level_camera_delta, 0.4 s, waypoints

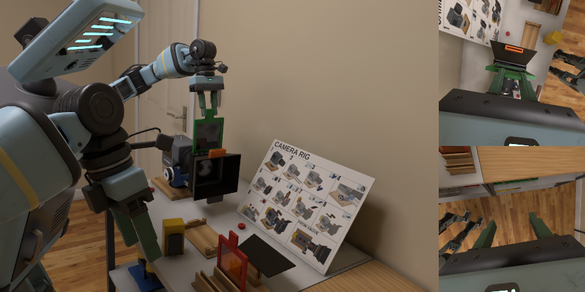R -99 304 476, 34 94 -2, 58 -22 -79, 70. L -19 251 1211, 16 96 -24, -85 1 -53, 31. Base. Camera 1474, 2 29 96, 100 -6 0

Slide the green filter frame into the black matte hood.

R500500500500500500499 L499564502500500500469 B500500500
